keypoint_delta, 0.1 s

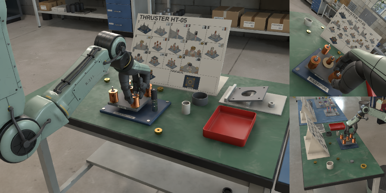R -61 482 904, 1 100 3, 50 -3 87, 24, tips 20 34 148, 31 78 150, 9 78 150, -13 52 68. Base. Camera 565, -2 47 88, 100 5 0

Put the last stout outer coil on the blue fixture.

R500502500508500513493501488t501507498i499496499m500495499r500500500 B500500500
